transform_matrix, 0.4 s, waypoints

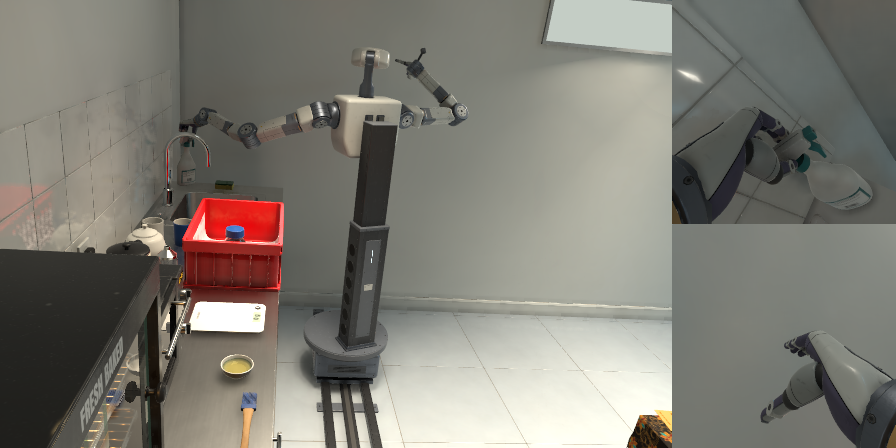R 433 -426 712, 97 19 13, 23 -90 -36, 96, tips 15 -12 123, 21 106 124, 4 106 125, -13 107 122, -28 104 102. L 662 714 259, 28 23 -93, -81 -47 -36, 20, tips 15 -23 124, 24 -57 125, 9 -58 125, -10 -40 62, -21 -40 56. Base. Camera -2182 1234 865, 84 -43 -34, -42 -90 9
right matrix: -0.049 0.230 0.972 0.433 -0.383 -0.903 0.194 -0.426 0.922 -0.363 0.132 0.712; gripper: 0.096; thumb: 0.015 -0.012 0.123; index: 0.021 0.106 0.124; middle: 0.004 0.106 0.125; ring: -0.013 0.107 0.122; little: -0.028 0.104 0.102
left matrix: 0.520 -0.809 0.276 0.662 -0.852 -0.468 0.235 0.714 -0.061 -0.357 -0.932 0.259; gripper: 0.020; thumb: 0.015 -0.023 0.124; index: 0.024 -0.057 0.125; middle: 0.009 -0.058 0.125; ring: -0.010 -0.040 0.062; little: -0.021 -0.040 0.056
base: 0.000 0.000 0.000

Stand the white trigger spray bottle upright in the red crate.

right matrix: -0.050 0.231 0.972 0.432 -0.384 -0.903 0.195 -0.427 0.922 -0.363 0.133 0.712
left matrix: 0.510 -0.809 0.292 0.638 -0.858 -0.455 0.238 0.688 -0.060 -0.372 -0.926 0.340; gripper: 0.005; thumb: 0.019 -0.057 0.112; index: 0.021 -0.043 0.118; middle: 0.005 -0.043 0.118; ring: -0.010 -0.041 0.057; little: -0.021 -0.041 0.053
